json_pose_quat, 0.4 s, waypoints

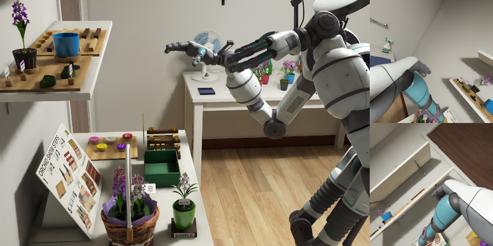R 680 -180 479, 54 84 -6, 80 -49 35, 119, tips 21 -14 152, 30 130 154, 6 130 155. L 511 507 649, 91 -17 -38, -20 -98 -4, 119, tips 21 13 152, 30 -130 154, 6 -130 154. Base. Camera 629 1659 936, 2 -92 -39, -100 -2 1
{"right": {"position": [0.680, -0.180, 0.479], "rotation": [0.216, -0.568, -0.456, -0.650], "gripper": 0.119, "thumb": [0.021, -0.014, 0.152], "index": [0.030, 0.130, 0.154], "middle": [0.006, 0.130, 0.155]}, "left": {"position": [0.511, 0.507, 0.649], "rotation": [0.038, 0.826, -0.095, 0.554], "gripper": 0.119, "thumb": [0.021, 0.013, 0.152], "index": [0.030, -0.130, 0.154], "middle": [0.006, -0.130, 0.154]}, "base": [0.000, 0.000, 0.000]}

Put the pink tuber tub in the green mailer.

{"left": {"position": [0.512, 0.505, 0.650], "rotation": [0.036, 0.827, -0.094, 0.553]}, "base": [-0.014, -0.061, 0.185]}
